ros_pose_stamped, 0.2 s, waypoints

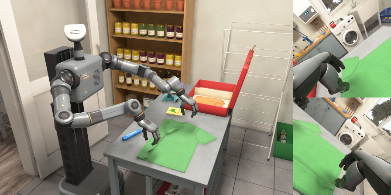R 611 -165 924, -2 -1 -100, 100 -1 -2, 35, tips 17 21 123, 26 73 125, 6 73 124, -15 73 121. L 730 160 941, 2 -1 -100, -100 2 -2, 41, tips 16 -18 124, 26 -76 125, 6 -76 125, -15 -76 121. Base. Camera 1079 -1217 1748, -38 81 -44, 91 41 -2
right_pose: {position: {x: 0.6110, y: -0.1648, z: 0.9238}, orientation: {x: -0.710, y: -0.704, z: 0.009, w: 0.004}}
right_gripper: {position: 0.0354}
right_thumb: {thumb_x: 0.0168, thumb_y: 0.0209, thumb_z: 0.1234}
right_index: {index_x: 0.0259, index_y: 0.0725, index_z: 0.1245}
right_middle: {middle_x: 0.0056, middle_y: 0.0732, middle_z: 0.1243}
right_ring: {ring_x: -0.0149, ring_y: 0.0730, ring_z: 0.1211}
left_pose: {position: {x: 0.7301, y: 0.1600, z: 0.9406}, orientation: {x: -0.699, y: 0.715, z: -0.011, w: 0.004}}
left_gripper: {position: 0.0410}
left_thumb: {thumb_x: 0.0165, thumb_y: -0.0181, thumb_z: 0.1235}
left_index: {index_x: 0.0261, index_y: -0.0755, index_z: 0.1252}
left_middle: {middle_x: 0.0056, middle_y: -0.0757, middle_z: 0.1248}
left_ring: {ring_x: -0.0152, ring_y: -0.0758, ring_z: 0.1212}
base: {forward: 0.0000, left: 0.0000, turn_left: 0.000}

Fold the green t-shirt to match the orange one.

right_pose: {position: {x: 0.6520, y: -0.1656, z: 0.9406}, orientation: {x: -0.710, y: -0.704, z: -0.002, w: -0.004}}
right_gripper: {position: 0.0356}
right_thumb: {thumb_x: 0.0169, thumb_y: 0.0206, thumb_z: 0.1234}
right_index: {index_x: 0.0258, index_y: 0.0725, index_z: 0.1240}
right_middle: {middle_x: 0.0056, middle_y: 0.0733, middle_z: 0.1242}
right_ring: {ring_x: -0.0148, ring_y: 0.0731, ring_z: 0.1210}
left_pose: {position: {x: 0.7312, y: 0.1589, z: 0.9484}, orientation: {x: -0.699, y: 0.715, z: -0.014, w: 0.007}}
left_gripper: {position: 0.0403}
left_thumb: {thumb_x: 0.0166, thumb_y: -0.0180, thumb_z: 0.1235}
left_index: {index_x: 0.0260, index_y: -0.0752, index_z: 0.1251}
left_middle: {middle_x: 0.0056, middle_y: -0.0753, middle_z: 0.1248}
left_ring: {ring_x: -0.0152, ring_y: -0.0748, ring_z: 0.1212}
